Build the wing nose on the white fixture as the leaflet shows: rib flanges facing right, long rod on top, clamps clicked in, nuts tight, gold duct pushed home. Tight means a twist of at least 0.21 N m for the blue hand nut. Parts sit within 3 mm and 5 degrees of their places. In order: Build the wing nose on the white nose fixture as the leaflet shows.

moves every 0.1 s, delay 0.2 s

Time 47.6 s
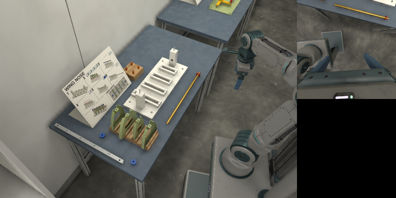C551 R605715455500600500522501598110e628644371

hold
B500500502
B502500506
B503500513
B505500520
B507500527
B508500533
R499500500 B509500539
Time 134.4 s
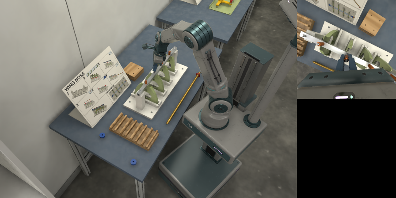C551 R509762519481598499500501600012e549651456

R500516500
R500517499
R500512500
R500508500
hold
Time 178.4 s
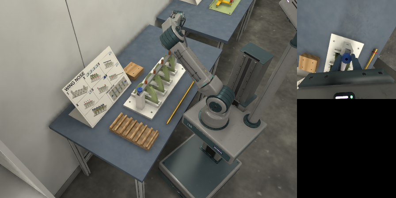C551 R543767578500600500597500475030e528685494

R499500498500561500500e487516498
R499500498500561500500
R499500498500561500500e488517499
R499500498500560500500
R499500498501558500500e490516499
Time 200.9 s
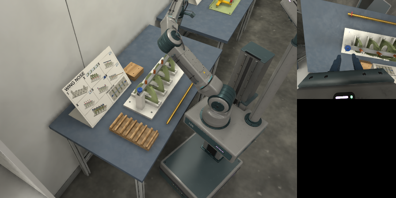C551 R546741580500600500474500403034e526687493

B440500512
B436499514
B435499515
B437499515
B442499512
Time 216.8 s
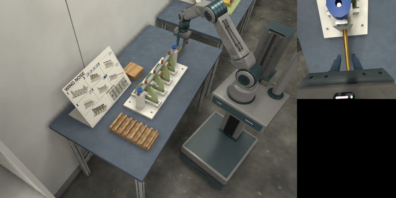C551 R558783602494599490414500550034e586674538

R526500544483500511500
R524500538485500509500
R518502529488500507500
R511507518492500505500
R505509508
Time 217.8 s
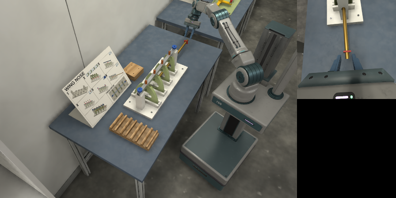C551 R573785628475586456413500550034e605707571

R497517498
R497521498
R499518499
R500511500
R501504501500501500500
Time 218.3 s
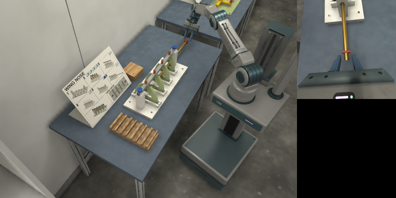C551 R572792627475586456413500550034e605710572

hold
R500500500500500500466
hold
hold
hold
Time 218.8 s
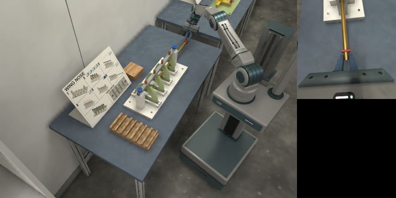C551 R572794627475586457414500551015e605712573

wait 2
R495500491
R489500482
R483499471
R479499464
R477498460
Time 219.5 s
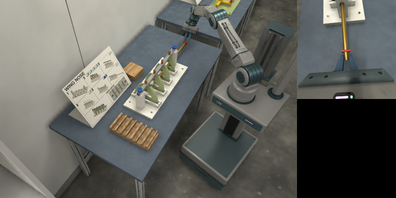C551 R569794622475587457414500550015e603708571

R477498460e483473478
R477498461
R478499462
R482499469
R488499479
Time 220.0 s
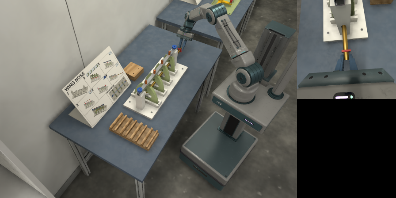C551 R557793602475587457414500551015e595692560

R494499489
hold
hold
hold
hold
R499500498
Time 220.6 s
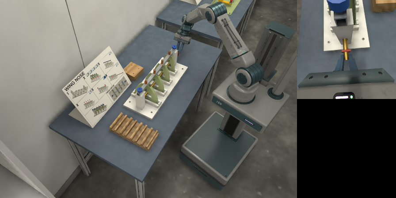C551 R553793594475587457414500550015e592687555

R497500495
R496499494
R497499495
R497499495
R497499495
R497499494
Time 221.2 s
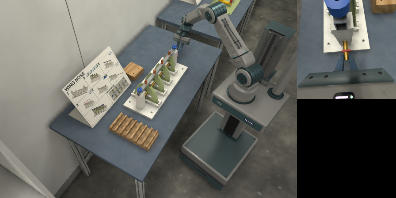C551 R552793592475587457414500550015e592686554

R498500495
R497500495
R497499495499500501500
R497499495
R497499495
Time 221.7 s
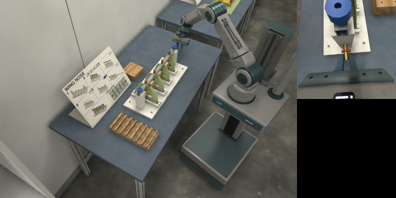C551 R550793589475587457414500550015e591685553

R497500495
R497500495
R497499495
R497499494
R497500494
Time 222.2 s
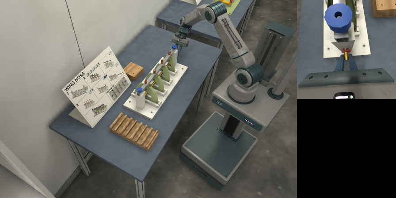C551 R548793587475587457414500550015e590684552

R497500494
hold
R500500499
hold
hold
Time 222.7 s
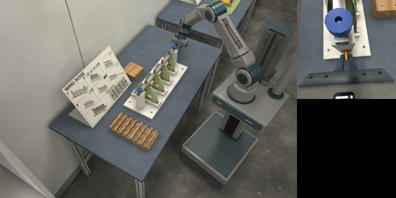C551 R548793586475587457414500551015e590684551

hold
hold
hold
R499500499500500500525
hold
hold
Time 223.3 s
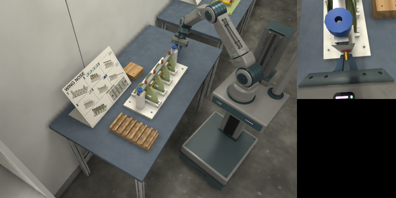C551 R548793586475587457414500551015e590684551

R501500501
hold
R501498501
R502493504
R505486508
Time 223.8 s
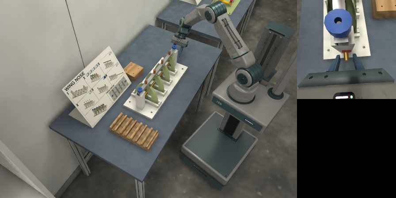C551 R548793586475587457414500551040e590684551

R509477513
R511469519
R514465524
R516464527
R516465526
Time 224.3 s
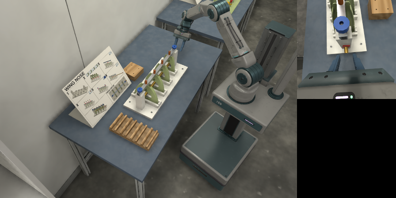C551 R552782593475587457414500551040e593681551

R515469523
R510478517
R506486511
R503493505
hold
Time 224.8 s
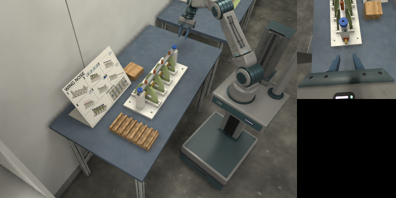C551 R559767604475587457414500551040e599680553

hold
hold
hold
hold
hold
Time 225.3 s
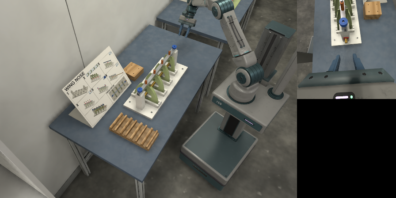C551 R559765605475587457414500551040e600680554

hold
hold
hold
hold
hold
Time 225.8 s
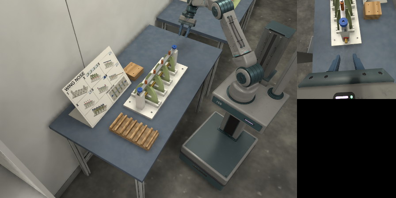C551 R559766605475587457414500551040e600680554

done
